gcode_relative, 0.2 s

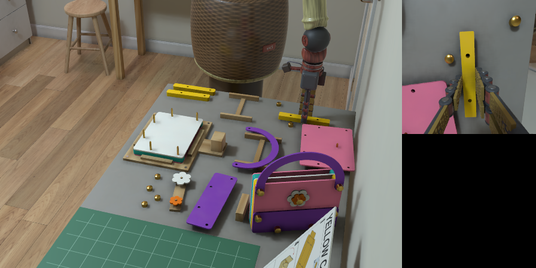R 544 -116 31, -1 0 -100, -65 76 1, 23. Base. Camera 1582 -1210 973, -69 45 -57, 55 84 0

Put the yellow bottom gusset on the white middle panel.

G91 G1 X-5.3 Y-12.6 Z27.2 A0.0 B0.0 C-2.7 S22.0
